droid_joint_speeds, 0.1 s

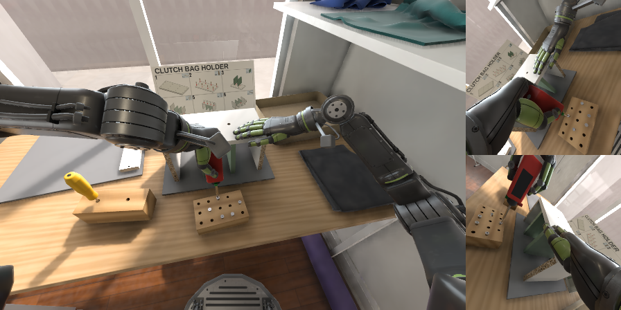R joints 52 39 -38 101 90 -74 -32, 480 -102 137, 7 23 -97, 23 94 24, 30, tips 55 104 74, 26 143 97, 4 154 101, -18 145 97, -40 123 85. L joints 109 41 -89 135 74 -76 76, 362 53 209, 0 -4 -100, -91 40 -2, 29, tips 37 -26 122, 16 -73 125, 3 -66 124, -12 -63 121, -27 -68 109. Torso joints 357. Base. Head 0 47. Camera 97 0 526, 68 0 -73, 0 -100 0

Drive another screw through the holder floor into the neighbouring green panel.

[0.00, 0.00, 0.00, 0.01, 0.00, 0.00, 0.01, 0.84, 0.000, 0.000, 0.000, 0.000, 0.000, 0.000, 0.000, 0.000, 0.000, 0.000, 0.000, 0.000, 0.000, 0.000, 0.000, 0.08, 0.00, 0.08, -0.04, 0.14, -0.04, -0.05, 0.85, 0.000, 0.000, 0.000, 0.000, 0.000, 0.000, 0.000, 0.000, 0.000, 0.000, 0.000, 0.000, 0.000, 0.000, 0.000, 0.000, 0.000, 0.000, 0.00, 0.00, 0.00]
